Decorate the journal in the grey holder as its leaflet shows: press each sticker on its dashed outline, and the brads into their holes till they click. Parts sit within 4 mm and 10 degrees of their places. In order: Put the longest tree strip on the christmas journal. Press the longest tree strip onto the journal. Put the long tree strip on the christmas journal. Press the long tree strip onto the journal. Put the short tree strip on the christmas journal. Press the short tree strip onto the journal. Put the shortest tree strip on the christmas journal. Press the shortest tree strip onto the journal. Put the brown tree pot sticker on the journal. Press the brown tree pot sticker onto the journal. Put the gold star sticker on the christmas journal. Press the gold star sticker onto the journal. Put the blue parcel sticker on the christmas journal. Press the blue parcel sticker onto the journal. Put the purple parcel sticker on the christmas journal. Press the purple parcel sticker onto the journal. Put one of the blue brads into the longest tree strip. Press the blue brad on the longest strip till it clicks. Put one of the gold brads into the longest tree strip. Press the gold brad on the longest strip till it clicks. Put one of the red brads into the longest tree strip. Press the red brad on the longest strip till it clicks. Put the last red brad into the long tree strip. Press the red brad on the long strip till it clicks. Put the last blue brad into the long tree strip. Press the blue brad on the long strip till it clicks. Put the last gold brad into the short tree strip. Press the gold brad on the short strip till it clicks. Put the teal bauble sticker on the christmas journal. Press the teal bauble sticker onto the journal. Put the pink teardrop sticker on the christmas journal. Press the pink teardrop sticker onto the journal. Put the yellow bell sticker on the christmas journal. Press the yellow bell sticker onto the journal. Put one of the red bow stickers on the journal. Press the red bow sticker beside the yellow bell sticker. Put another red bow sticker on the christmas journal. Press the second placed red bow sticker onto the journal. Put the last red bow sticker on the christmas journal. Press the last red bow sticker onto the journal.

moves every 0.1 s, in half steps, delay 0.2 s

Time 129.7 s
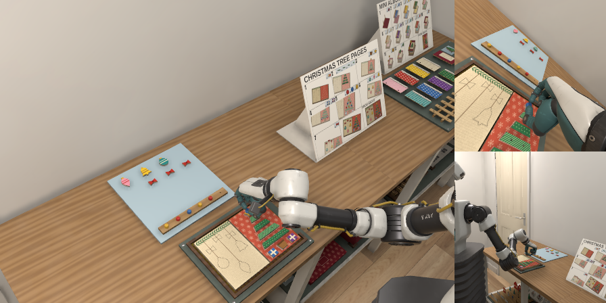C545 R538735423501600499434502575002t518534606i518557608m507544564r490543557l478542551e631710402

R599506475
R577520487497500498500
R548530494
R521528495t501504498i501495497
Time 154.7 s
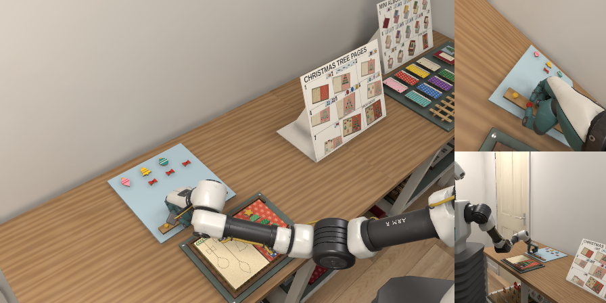C545 R485748425500600500433500575005t517532606i518560608m506544574r490540566l479539559e578702380

Rt500499499i500499499
Rt501502498i501497497m500500498r500500498l500501499
Rt501505497i501495496m500500497r500500497l501500497
Rm500500497r500500497l501500497
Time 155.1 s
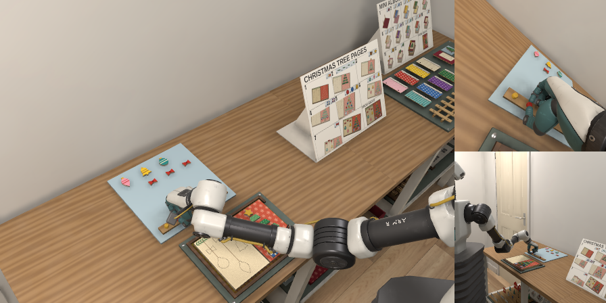C545 R485748425500600500433500575003t517532606i518557608m506544574r490540566l479539559e578702380

Rt500505498i501494498m500500497r500500497l501500497
Rm500500497r500500497
Rm500500497r500500497l500500498
Ri501494497m500500497r500500497l500500498
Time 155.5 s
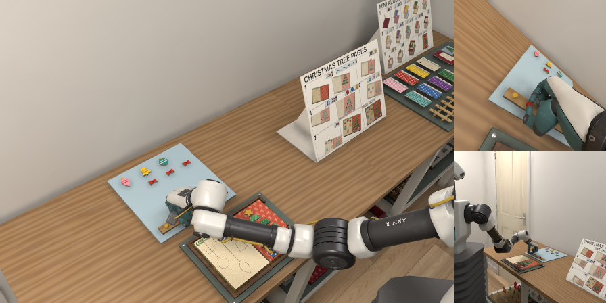C545 R485748425500600500433500575001t518534606i518557608m506544570r490540562l479539556e578702380

hold
R501496498m500500497r500501497l500501498
R501488498
R502474497m500500497
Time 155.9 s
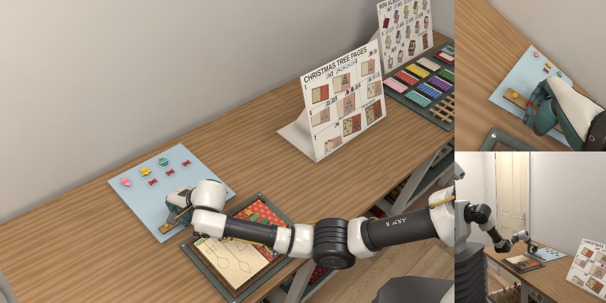C545 R485748425500600500433500575001t518534606i518557608m506544567r491540559l479539553e578702380

R504452498m500501498r499501499l500501499
R512436496
R545438487
R581452477r500502499l500501499
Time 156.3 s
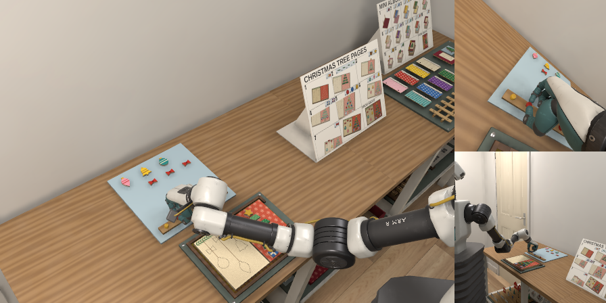C545 R485744425500600500433500574002t517534606i518557608m507544563r490541557l479540552e578702381

R610472470498502499500
R618486469
R620498466497500498500
R620500466
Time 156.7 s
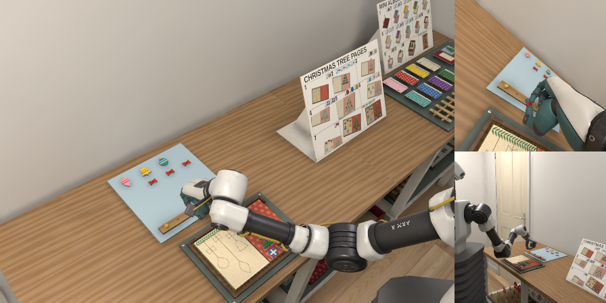C545 R498734422500600500434500575002t517534606i518557608m506545563r490543556l478542551e589709382

R619498467498500496500
R620498466
R619498467498500496500
R616502468
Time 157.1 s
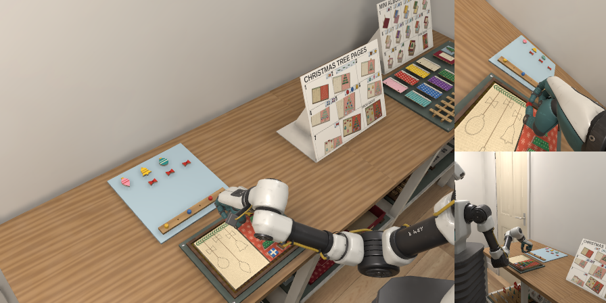C545 R525734415501600499434501575002t517534606i518557608m506545563r490543556l478542550e617717384

R593516474497502498500
R567532480
R534534489
R512528493
